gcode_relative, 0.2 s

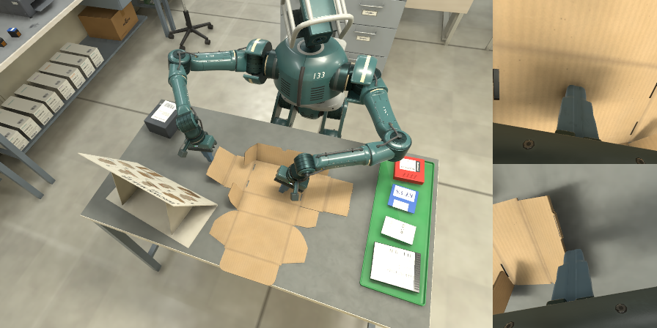R 474 -268 58, -1 22 -97, 3 -97 -22, 0. L 494 40 15, 3 -35 -94, 3 -94 35, 0. Base. Camera 1046 216 1059, -49 -28 -83, -37 93 -9

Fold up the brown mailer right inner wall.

T1 G91 G1 X-0.9 Y19.6 Z14.0 A7.5 B0.2 C0.0 S0.5
